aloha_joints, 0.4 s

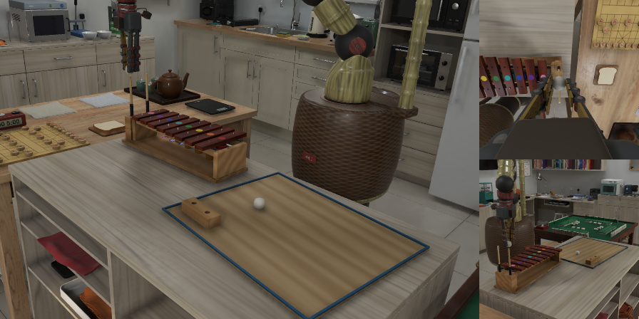R joints 42 41 16 52 0 71 -52, 598 -518 283, 0 0 -100, 16 -99 0, 29. Torso joints 266. Base. Camera 1350 944 607, -61 -70 -38, -76 64 5
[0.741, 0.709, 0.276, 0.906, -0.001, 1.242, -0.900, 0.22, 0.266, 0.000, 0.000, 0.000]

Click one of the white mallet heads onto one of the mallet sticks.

[0.740, 0.712, 0.289, 0.917, -0.001, 1.213, -0.899, 0.00, 0.266, 0.000, 0.000, 0.000]
